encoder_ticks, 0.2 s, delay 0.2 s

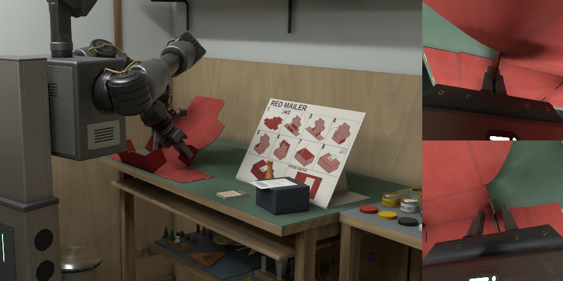R joints 108 -13 -125 102 -73 -23 39, 561 -24 57, 63 -15 -76, -23 -97 0, 36. L joints 102 8 -126 61 -71 31 -51, 619 189 46, -13 4 -99, -23 -97 -1, 2. Torso joints 711. Base. Camera -1099 -1497 530, 76 62 -19, 63 -77 0
3275,1900,626,3204,1215,1789,2491,36,3208,2139,614,2744,1238,2402,1468,2,711,0,0,2048

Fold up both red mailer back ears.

3268,1911,671,3245,1220,1853,2504,36,3192,2346,756,3138,1347,1981,1657,0,711,0,0,2048
